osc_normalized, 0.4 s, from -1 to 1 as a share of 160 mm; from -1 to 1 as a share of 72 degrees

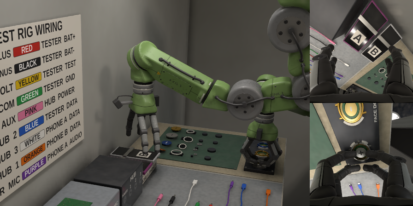R 192 53 824, 0 0 -100, -98 -22 0, 18, tips 18 -18 131, 18 17 131, -18 11 128, -18 -10 129. L 434 357 932, 1 0 -100, 88 -48 1, 126, tips 18 74 147, 18 -74 147, -18 -74 147, -18 74 147. Base. Camera -363 1279 1412, 61 -74 -29, -77 -64 2

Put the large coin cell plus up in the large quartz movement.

[0.001, 0.000, 0.022, 0.000, 0.000, 0.000, 0.62, 0.000, -0.022, 0.000, 0.000, 0.028, 0.004, 0.000, 0.038, 0.004, 0.000, -0.041, 0.004, 0.000, 0.000, 0.000, 0.000, 0.000, 0.000, -1.00, 0.000, 0.000, 0.000, 0.000, 0.000, 0.000, 0.000, 0.000, 0.000, 0.000, 0.000, 0.000, 0.000, 0.000, 0.000]
